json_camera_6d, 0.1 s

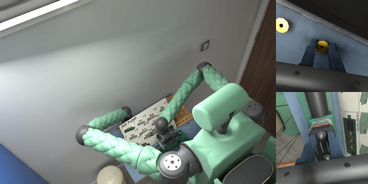R 178 344 1636, 11 64 76, -53 -61 59, 25. L -103 262 1910, -4 52 85, 71 -59 39, 25. Base. Camera 1636, -10 -64 -76
{"right": {"position": [0.178, 0.344, 1.636], "rotation": [-0.841, 0.467, -0.274, -0.531, -0.612, 0.586], "gripper": 0.025}, "left": {"position": [-0.103, 0.262, 1.910], "rotation": [-0.705, -0.622, 0.341, 0.708, -0.588, 0.391], "gripper": 0.025}, "base": [0.000, 0.000, 0.000]}

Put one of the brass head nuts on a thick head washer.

{"right": {"position": [0.178, 0.328, 1.624], "rotation": [-0.836, 0.473, -0.278, -0.539, -0.613, 0.578], "gripper": 0.025}, "left": {"position": [-0.106, 0.247, 1.892], "rotation": [-0.705, -0.622, 0.339, 0.708, -0.588, 0.391], "gripper": 0.020}, "base": [0.000, 0.000, 0.000]}
